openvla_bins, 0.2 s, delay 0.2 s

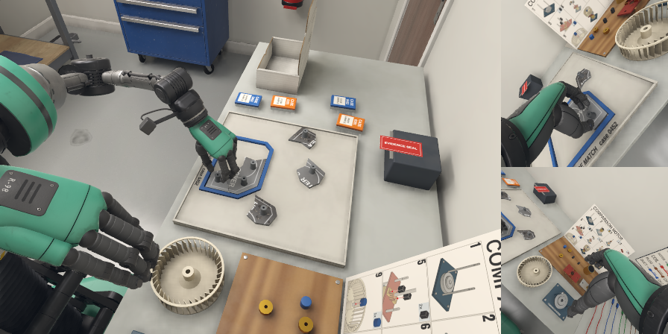R -169 90 367, -2 67 74, 100 3 0, 96, tips 15 -12 123, 21 106 124, 4 106 125, -13 107 122, -28 104 102. L -78 12 795, 3 65 76, -82 -43 39, 28, tips 15 -25 124, 24 -68 125, 6 -68 125, -10 -41 64, -22 -40 58. Base. Camera 653, 2 -66 -75

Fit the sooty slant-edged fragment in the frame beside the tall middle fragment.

128 128 128 128 128 128 255 128 128 128 128 128 128 128 128 128 128 128 128 128 128 128 141 130 117 126 121 120 83 128 128 128 128 128 128 128 128 128 128 128 128 129 129 129 128 128 128
